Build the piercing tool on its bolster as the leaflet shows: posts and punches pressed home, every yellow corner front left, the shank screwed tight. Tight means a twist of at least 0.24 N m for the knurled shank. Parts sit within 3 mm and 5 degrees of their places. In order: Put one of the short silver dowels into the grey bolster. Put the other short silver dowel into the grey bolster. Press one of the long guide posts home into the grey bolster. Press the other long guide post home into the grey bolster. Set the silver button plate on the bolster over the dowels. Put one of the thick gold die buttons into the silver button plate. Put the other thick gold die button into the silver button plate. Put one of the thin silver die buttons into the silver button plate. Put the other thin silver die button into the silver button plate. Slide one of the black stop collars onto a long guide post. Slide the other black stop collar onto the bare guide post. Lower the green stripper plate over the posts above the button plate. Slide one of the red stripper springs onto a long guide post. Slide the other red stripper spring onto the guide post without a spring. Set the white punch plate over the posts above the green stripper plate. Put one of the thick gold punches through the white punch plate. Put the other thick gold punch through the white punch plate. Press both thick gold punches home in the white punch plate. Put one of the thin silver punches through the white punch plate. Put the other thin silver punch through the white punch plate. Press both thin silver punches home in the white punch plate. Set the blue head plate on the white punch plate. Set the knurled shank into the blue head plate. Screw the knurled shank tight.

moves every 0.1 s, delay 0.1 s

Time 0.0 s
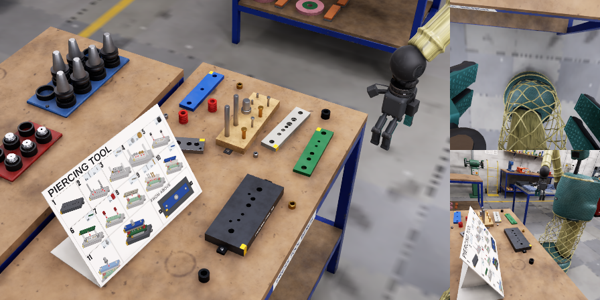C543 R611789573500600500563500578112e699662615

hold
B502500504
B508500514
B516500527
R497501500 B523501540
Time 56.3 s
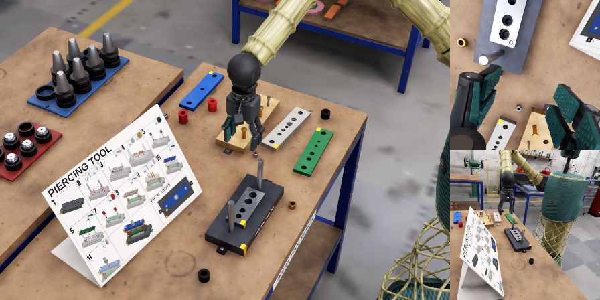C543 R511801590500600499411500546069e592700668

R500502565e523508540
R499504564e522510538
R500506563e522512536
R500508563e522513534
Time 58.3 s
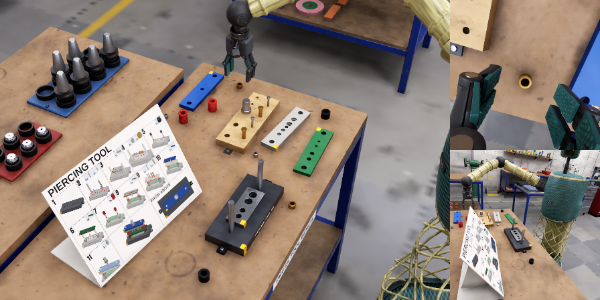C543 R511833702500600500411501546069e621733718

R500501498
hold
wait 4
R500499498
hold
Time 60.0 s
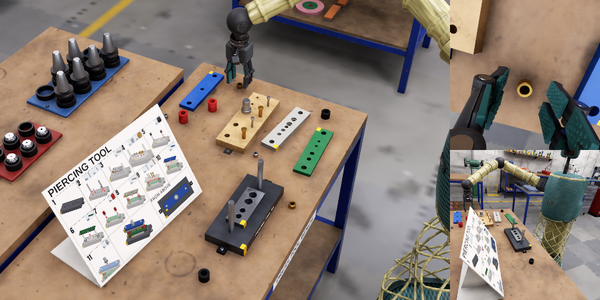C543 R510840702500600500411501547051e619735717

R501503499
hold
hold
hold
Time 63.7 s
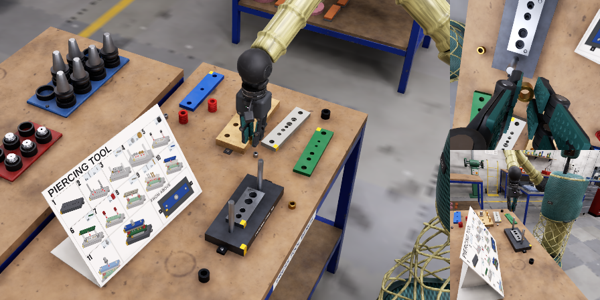C543 R518795570501600501412500547018e588694654

R501545480e480516483
R501550491e481519489
R501548498e484519493
R500541501e487516495
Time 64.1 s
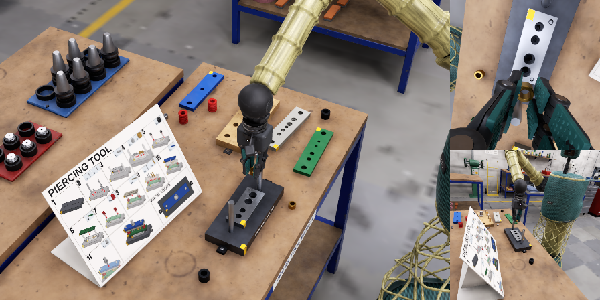C543 R519812562501600501412500547018e582700648

R500532501e489514496
R501525500e491511497
R500517500
R500510500
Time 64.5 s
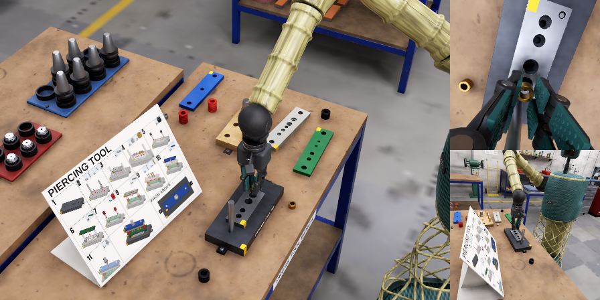C543 R519827563501600500412500547018e577706646

R500504500
hold
hold
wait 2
R501500501
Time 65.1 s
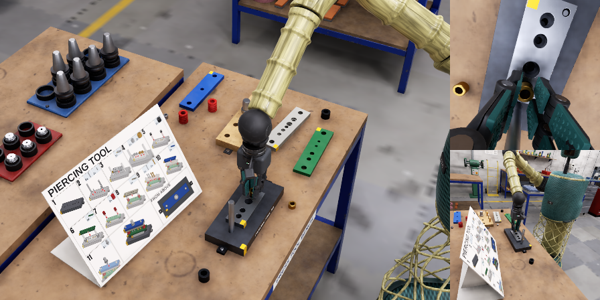C543 R519829563500600500411500547018e576707645

hold
hold
R500500500
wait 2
R500500500
R500501500
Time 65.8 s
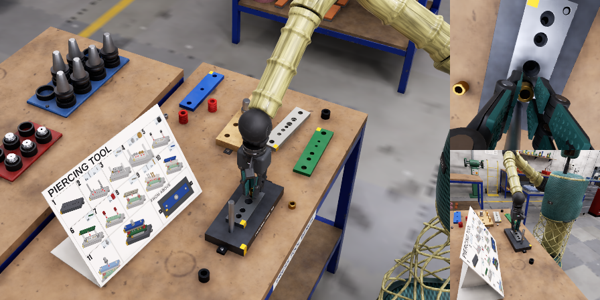C543 R519830563500600500411500547018e576707646

R500502500
R500503500
R500503499
R500503499
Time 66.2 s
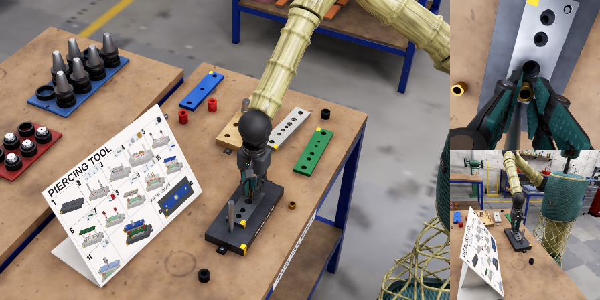C543 R519831563500600500411500547018e575708645

R500503500
R500504500
R500503500
R500502500
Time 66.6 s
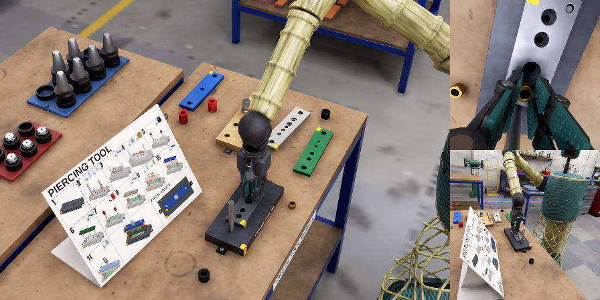C543 R519832563500600500411500547018e575708645

R500501500
R500501500
hold
hold
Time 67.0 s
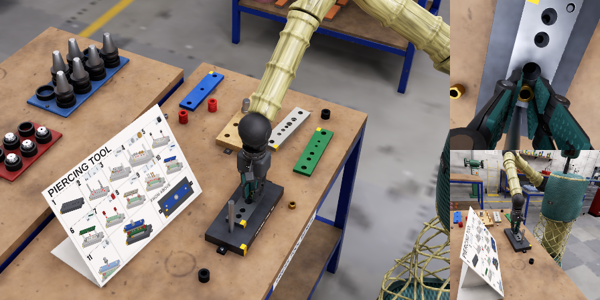C543 R519833563500600500411500547018e575708645

R500500500500500500525
hold
hold
hold
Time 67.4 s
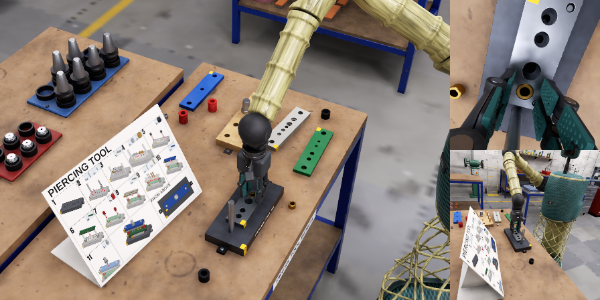C543 R519833563500600500411500547043e575708645

R500499499
R500493499
R500485500
R500472500e510488506
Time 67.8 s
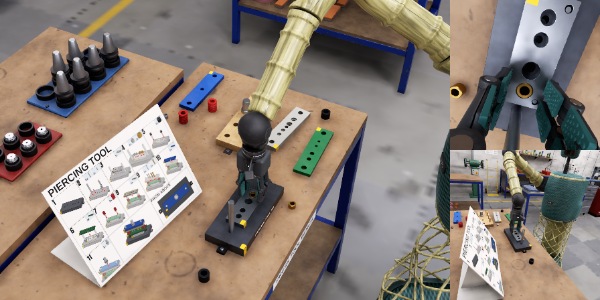C543 R518830563500600500411500547043e576707645

R501460500e514484508
R503450500e518479509
R507446499e520477509
R514454499e520478509
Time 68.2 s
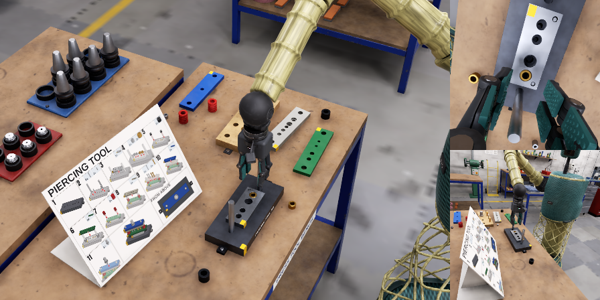C543 R520810563500600500411500547043e583698649

R521469499e518481508
R529489499e514486506
R535506498e511490505
R540526498e505496502
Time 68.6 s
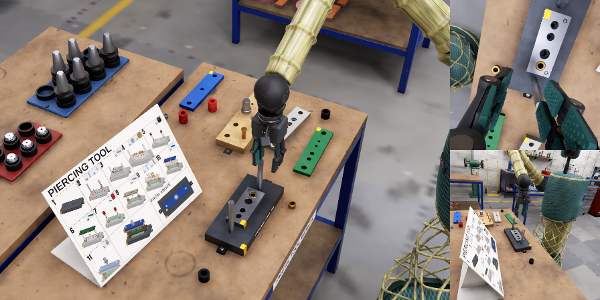C543 R530803563500600500411500546043e589692652

R541540499e498500497
R535547499e492505492
R525546499e488508489
R516540500e487511489
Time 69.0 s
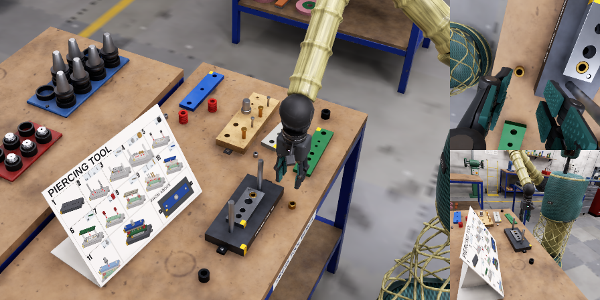C543 R546822562500600500411500547043e587693649

R509532500e488510490
R503522500e490509493
R501513500e494506496
R500506500e497503498
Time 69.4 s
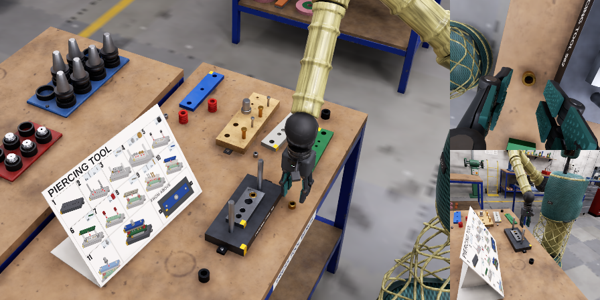C543 R549832562500600500411500547043e584696646

Re499501499
hold
hold
R497506499500500500493
R495512498
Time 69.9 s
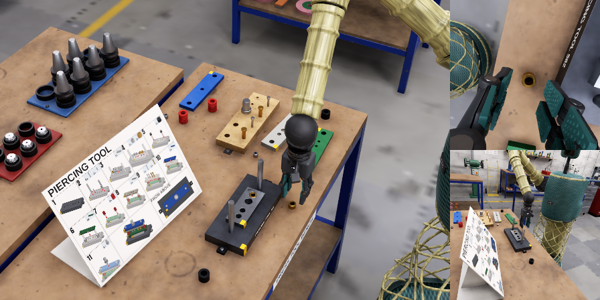C543 R549833562500600500411500546043e582697645

R496517498
R498517499e492509494
R500514500e493508496
R500509500e496504497
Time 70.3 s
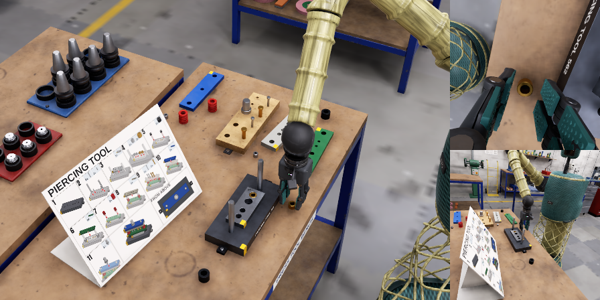C543 R547840562501600500411501547036e579701642

R500504500e498501498
Re500500499
hold
hold
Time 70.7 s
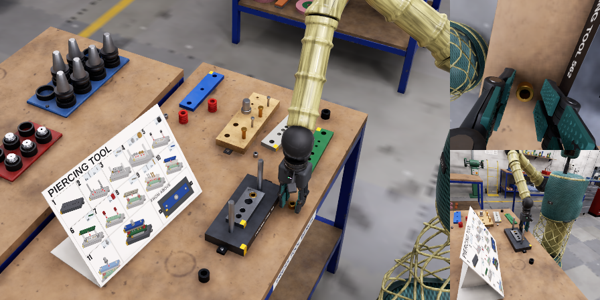C543 R547842562500600500411500546036e578701642

R500500500500500501464
hold
hold
hold
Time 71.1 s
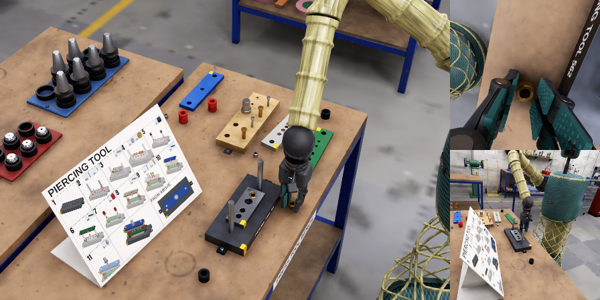C543 R547842562500600500411500546018e579701641

R500499500
R500493499
R499485499e505496507
R498472499e510491512
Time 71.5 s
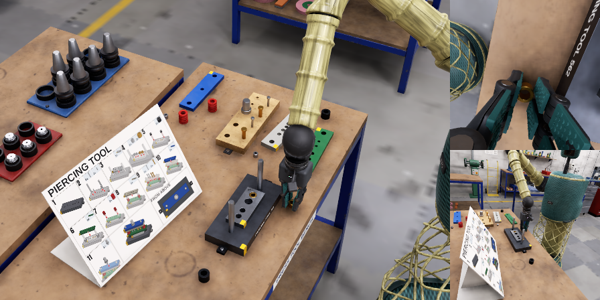C543 R547840562499600500411500546018e579700642

R496460500e516486514
R488449498e518484515
R480444496e516487513
R470448495e509492507
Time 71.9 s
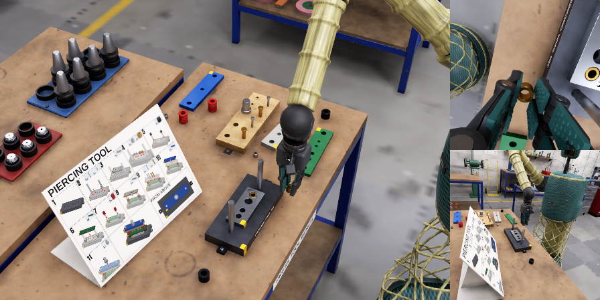C543 R543821561499600500411499546018e585695647

R463458494500500499500e501499500
R459474493e493506493
R460491493e486512489
R464512494e481517486
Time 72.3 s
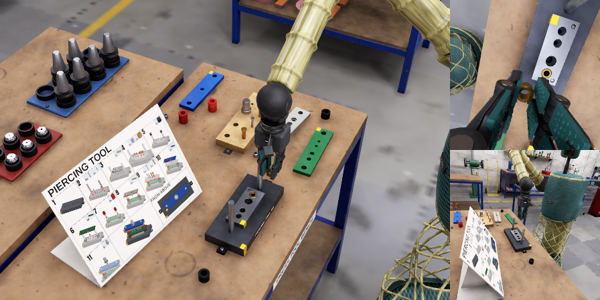C543 R526806558501600500411501547018e585695647

R470527495e479521486
R480538496e480523487
R488540498e483520490
R495536499e486517492
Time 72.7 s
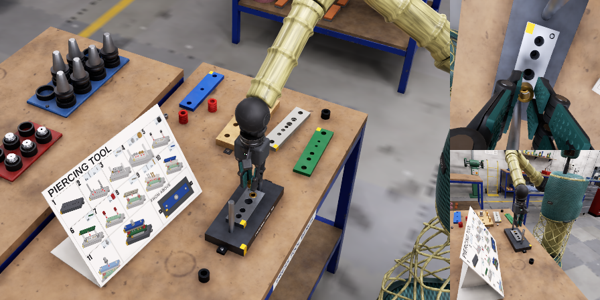C543 R516820557501600500412501547018e577704642

R499529500e490513494
R500520500e494509496
R500511500e497505498
R501505500e498502499
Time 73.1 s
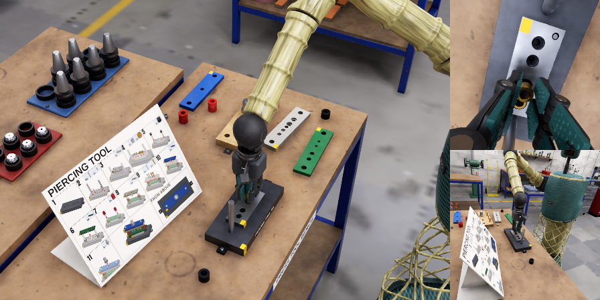C543 R515829557500600500412500547018e574708640

Re499501500
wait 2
R500500500
R500501499
R500502499
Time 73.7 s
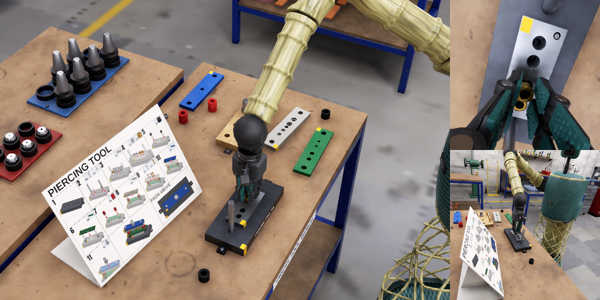C543 R515830557500600500412500547018e573709640

R500503500
R500504500
R500504500
R500504500
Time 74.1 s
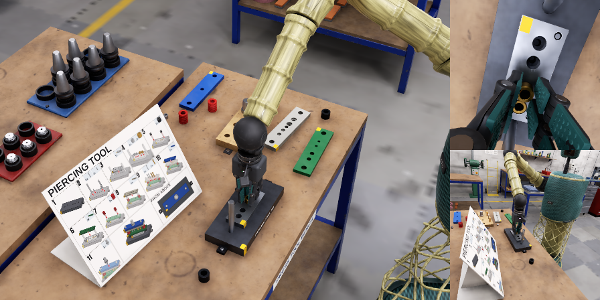C543 R515831557500600500412500547018e573709640

R500504500
R500503500
R500502500
R500501500
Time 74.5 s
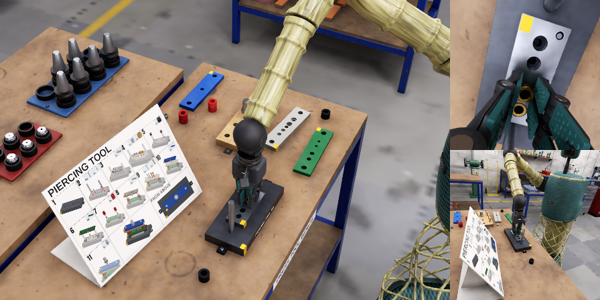C543 R515833557500600500412500547018e572710639

hold
hold
R500500500500500500514
hold
hold
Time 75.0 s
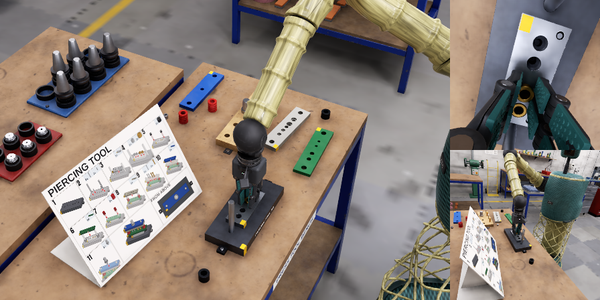C543 R515833557500600500412500547032e572710640

hold
R500497499
R500491499
R500480500
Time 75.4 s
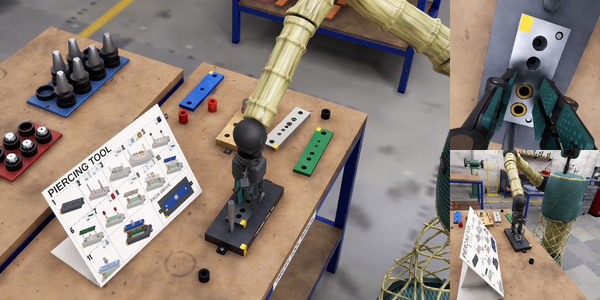C543 R515831557500600500412500547032e573709640

R501467501e510486507
R501455504e515482512
R501447511e520478517
R503449520e523479523
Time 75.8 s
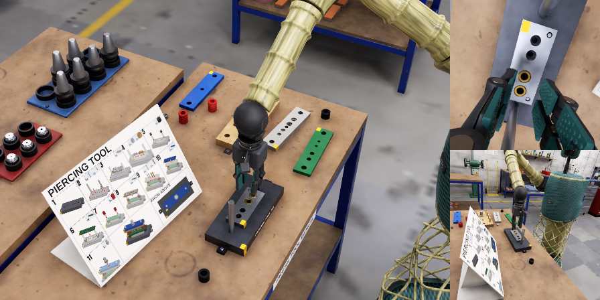C543 R515816558500600500412500547032e577704643

R504458531e524483529
R505476542e522491535
R505492552e521498541
R507508557e519505543
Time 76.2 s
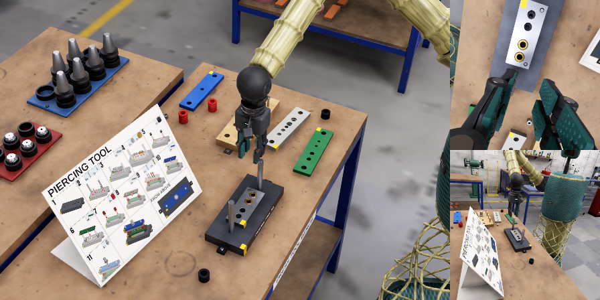C543 R518801576500600500412500547032e589697660

R507519558e518510542
R507529556e514514538
R507535552e511516534
R506538545e507517528
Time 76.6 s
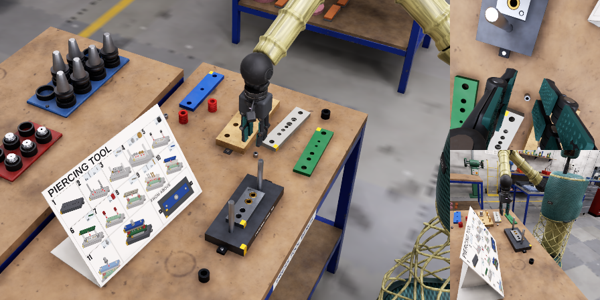C543 R520811598500600499411500547032e595700674

R505539537e504518522
R504537528e500517515
R503532518e497514508
R501523509e495510503
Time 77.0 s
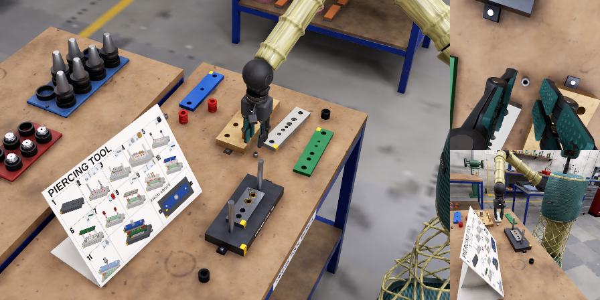C543 R522829613500600499412500547032e596710685

R501516503e495507500
R500508500e496503498
R500503499e498501498
Re500500500
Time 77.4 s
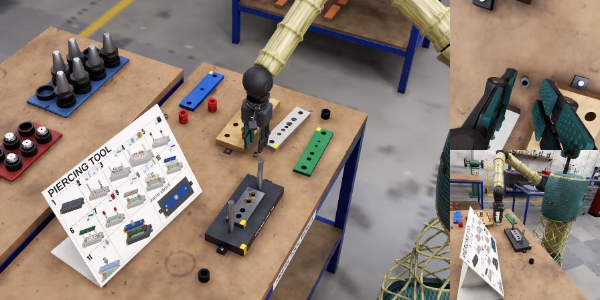C543 R522833614500600500412500547032e595712685

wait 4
R500499499
hold
R500500499
hold
hold
R500505499500500500497
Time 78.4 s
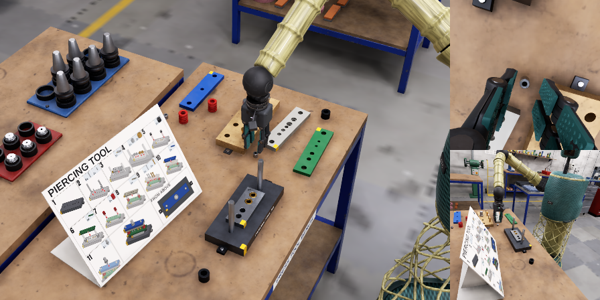C543 R522833614500600500412500547032e595712684

R500512499
R500517499
R500518500
R501514500e495507499
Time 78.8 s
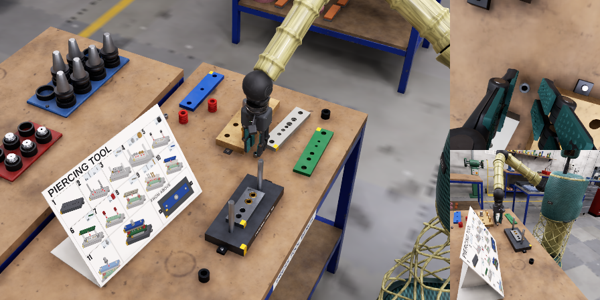C543 R522839614500600500411500547029e592714683

R501509500e497506501
Re498503500
R500501500
hold
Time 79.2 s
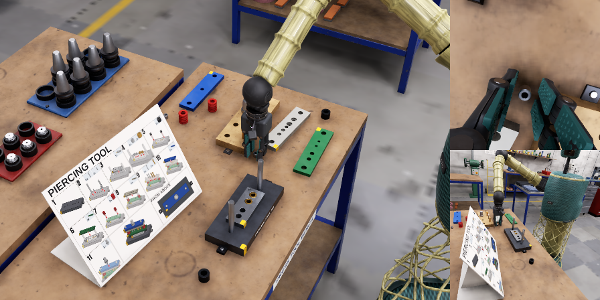C543 R522842614500600500412500547029e591715683

hold
R500500500501500500471
hold
R500499499500500500500
hold
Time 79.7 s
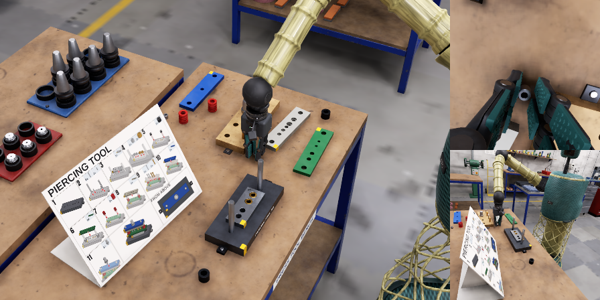C543 R522842614500600501412500547011e591715682

hold
hold
R500497500
R501491500
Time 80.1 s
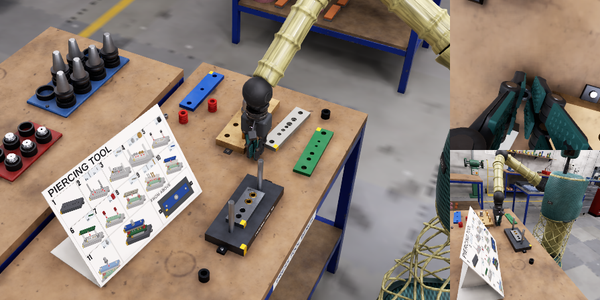C543 R522842614500600500412500547011e591715683

R500481498
R500469496e510488503
R498459489e511484500
R496451480e509480493
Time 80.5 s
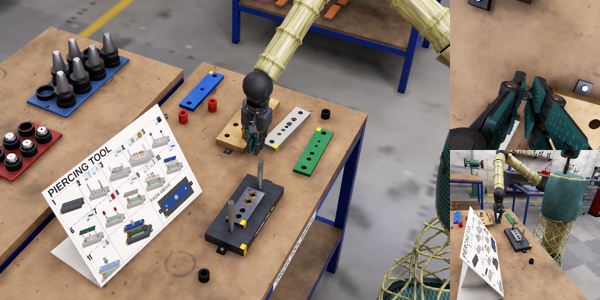C543 R522832613500600500412500547011e595710683

R494450470e503478483
R493454460e497479475
R492462453e491483469
R491469447e486486464
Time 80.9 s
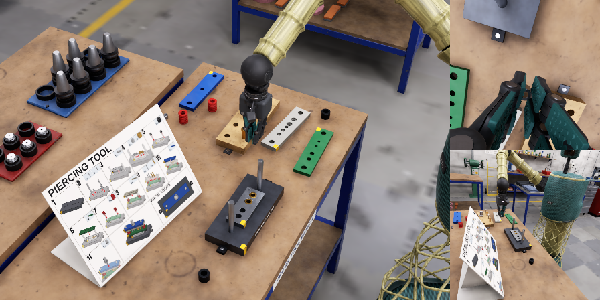C543 R520812599500600501412500547011e594701673

R490478443e482490460
R489487440e479494457
R489498440e477500455
R490508441e475505454
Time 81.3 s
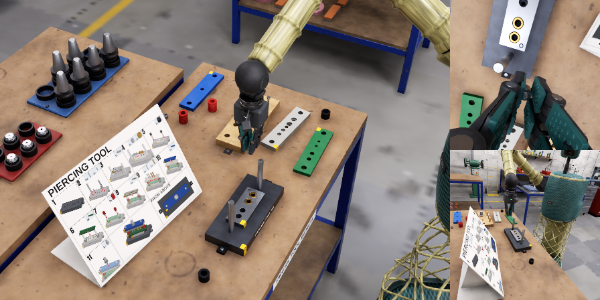C543 R516804577500600501412500547011e588698659

R491520447e475511457
R492531456e476516462
R495537468e479519471
R497538480e483518480
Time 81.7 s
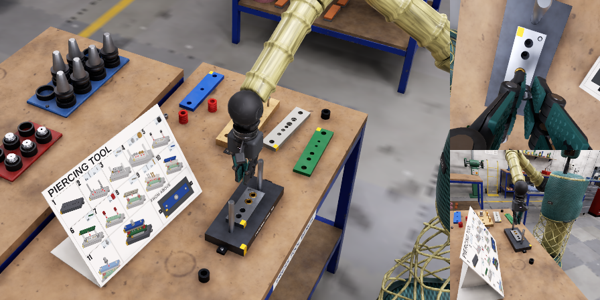C543 R512811554501600501412500547011e577702640

R498534490e488516488
R499528496e491513493
R500521499e494510497
R500514500
